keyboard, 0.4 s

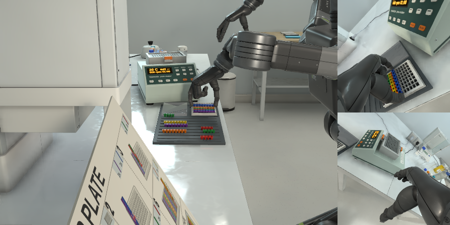R 266 221 1631, 0 100 0, -100 0 4, 96, tips 15 -12 123, 21 106 124, 4 106 125, -13 107 122, -28 104 102. L 115 396 1313, 0 100 0, 100 0 -5, 46, tips 14 -5 125, 15 -87 125, 6 -43 68, -10 -41 61, -21 -40 55. Base. Camera 1280, 0 31 95, 100 1 0

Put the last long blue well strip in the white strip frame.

L> f1 x1 thumb 0 6 0 index -1 -5 0
